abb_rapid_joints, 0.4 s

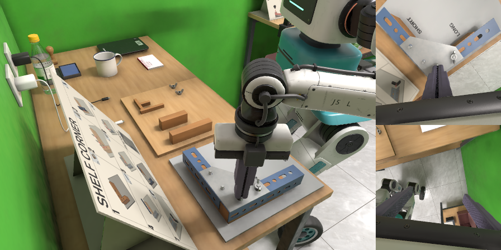R joints 146 71 -113 106 -64 114 -143, 349 -381 296, 0 0 -100, 0 -100 0, 128. L joints 75 79 -71 94 88 -94 -83, 421 488 83, 0 0 -100, -99 13 0, 3. Torso joints 288. Base. Camera 570 831 548, -8 -77 -63, -99 11 0
T_ROB_R: MoveAbsJ [146.0,71.2,-113.3,106.2,-64.3,113.9,-143.1], vmax, fine, tool0;
T_ROB_R: g_MoveTo 128.0;
T_ROB_L: MoveAbsJ [75.4,79.4,-71.4,93.9,87.8,-94.2,-83.4], vmax, fine, tool0;
T_ROB_L: g_MoveTo 2.7;
Set_torso [287.8];
Set_base [0.0,0.0,0.0];

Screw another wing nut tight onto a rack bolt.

T_ROB_L: MoveAbsJ [75.3,79.4,-71.4,94.0,87.8,-94.1,-84.4], vmax, fine, tool0;
T_ROB_L: g_MoveTo 22.7;
